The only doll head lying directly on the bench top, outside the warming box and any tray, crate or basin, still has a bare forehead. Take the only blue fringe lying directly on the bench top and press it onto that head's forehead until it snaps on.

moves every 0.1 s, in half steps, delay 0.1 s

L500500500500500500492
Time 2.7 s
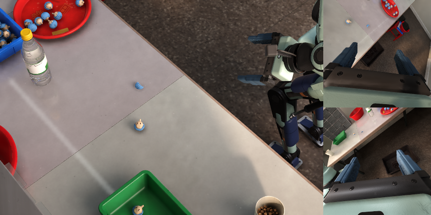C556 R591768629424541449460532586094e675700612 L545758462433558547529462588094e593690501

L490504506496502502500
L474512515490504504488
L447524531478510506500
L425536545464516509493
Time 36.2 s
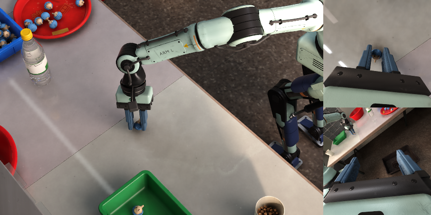C556 R591768629424541449460532586094e675700612 L473825456503595469401508513028e542745478

L502496498
L502492498
L500488500
hold
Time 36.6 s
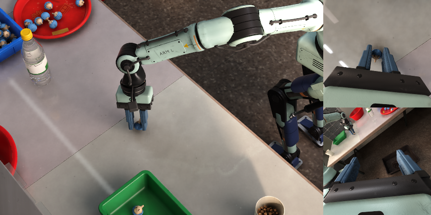C556 R591768629424541449460532586094e675700612 L474825455504595469401508513028e542744478

hold
hold
L500498500500500500505
L500490500
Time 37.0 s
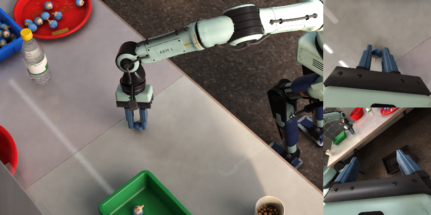C556 R591768629424541449460532586094e675700612 L473824455504595469401508513028e542744478

L502482502
L502476510
L504476520
L502482524
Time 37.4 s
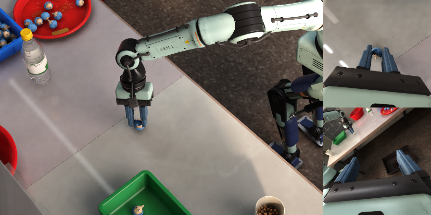C556 R591768629424541449460532586094e675700612 L474821456504595469401508513028e542742478

L502490522
hold
hold
L502500500
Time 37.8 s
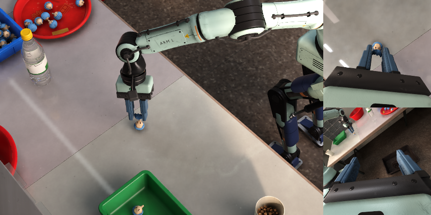C556 R591768629424541449460532586094e675700612 L474819460504595469401508513028e543740480

hold
hold
L498502492
L498506484
L498514476500498500500
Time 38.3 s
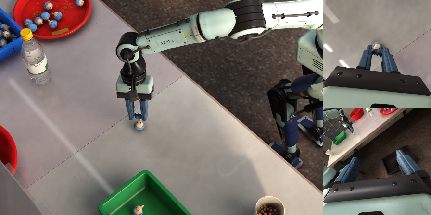C556 R591768629424541449460532586094e675700612 L474819459504595469401508513028e543739479

L498520476498498500500
L498522484
L498520494
L498518500
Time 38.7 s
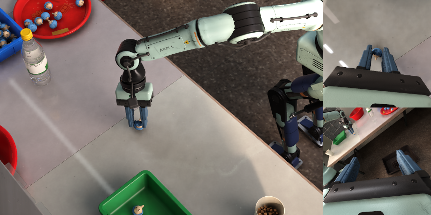C556 R591768629424541449460532586094e675700612 L474822456504595469401509512028e542742478

L498514500
L500512500
L500508500
L500506502
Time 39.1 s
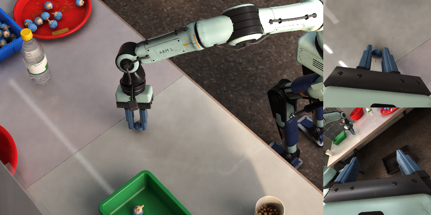C556 R591768629424541449460532586094e675700612 L473825455504595468401509512028e542744478

L500502502500500500510
L500500500500500500507
L500500500502500502500
L500500498506502508500
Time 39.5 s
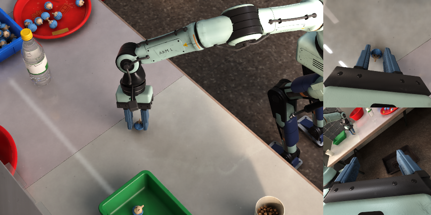C556 R591768629424541449460532586094e675700612 L473825456504595468401509512035e541744478

L500500498512502516500
L500498498512502514500
hold
hold
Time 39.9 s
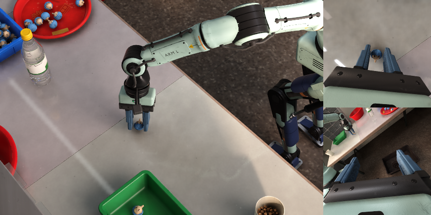C556 R591768629424541449460532586094e675700612 L474825455497596474401501514035e544740475

L500500500500500502500
hold
hold
hold
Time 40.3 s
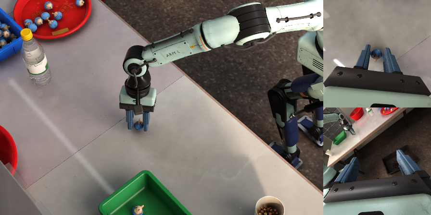C556 R591768629424541449460532586094e675700612 L474825455496597474401499514035e545740475

L498500500500500500488
hold
hold
hold
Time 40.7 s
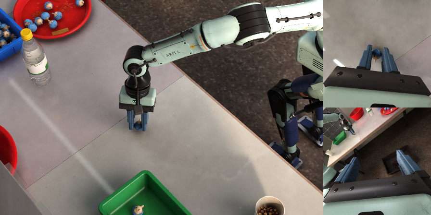C556 R591768629424541449460532586094e675700612 L473825455496597474401499514027e545740475

hold
L500502500
L500504502
hold
L500506502
L500508502
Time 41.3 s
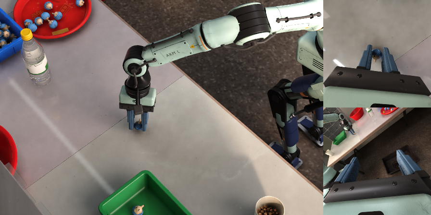C556 R591768629424541449460532586094e675700612 L473825455496596474401499514027e545740475

L500510502
hold
hold
L500500502
L500494500
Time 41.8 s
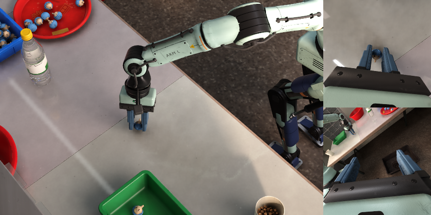C556 R591768629424541449460532586094e675700612 L473825455496596474401499514027e545740475

L500490500
L500486498
hold
hold
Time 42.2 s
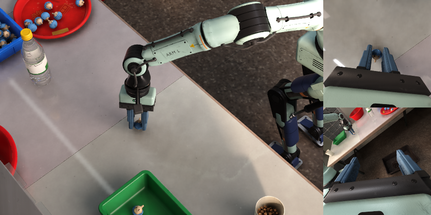C556 R591768629424541449460532586094e675700612 L473824455496597474401499514027e545739475

hold
L500504500
L500508500
L500510500
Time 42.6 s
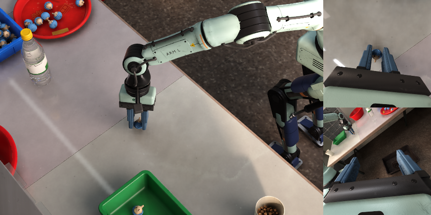C556 R591768629424541449460532586094e675700612 L473824455496597474401499514027e545739475

L500508500500500500517
hold
hold
hold
L500496500
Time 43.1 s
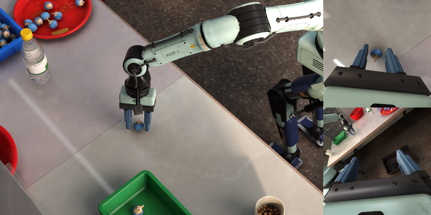C556 R591768629424541449460532586094e675700612 L473825455496597474401499514044e545740475

L500480500
L500458502500500500520
L502428506
L502408512e518458508
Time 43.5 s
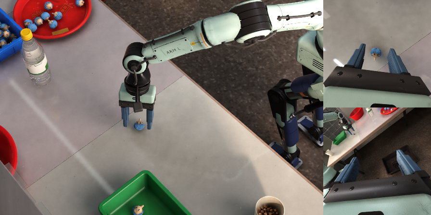C556 R591768629424541449460532586094e675700612 L473821456496597474401499514064e546738475

L504398520e518452512
L504404524e518458514
L504422522e512464516
L502448518e508478512
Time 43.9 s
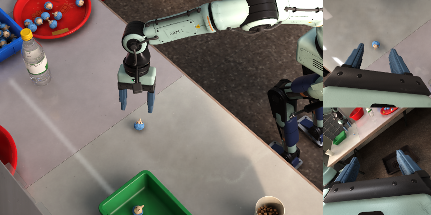C556 R591768629424541449460532586094e675700612 L474803459495596474401499514064e549730477

L502472510
hold
hold
hold
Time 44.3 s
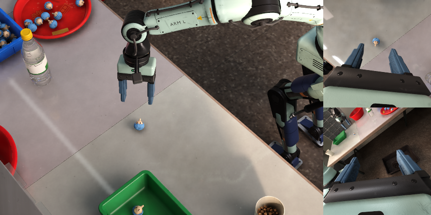C556 R591768629424541449460532586094e675701612 L474798461496596474401499514064e550727479

hold
hold
hold
hold
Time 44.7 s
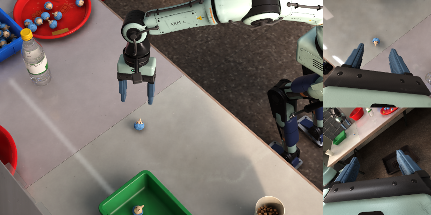C556 R591768629424541449460532586094e675701612 L474798461496597474401499514064e550727479

hold
hold
hold
hold
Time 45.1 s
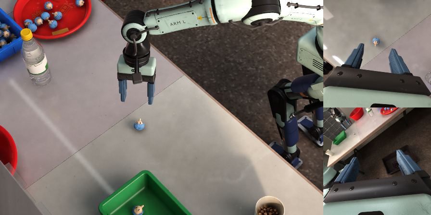C556 R591768629424541449460532586094e675701612 L474798461496597474401499514064e550727479

done
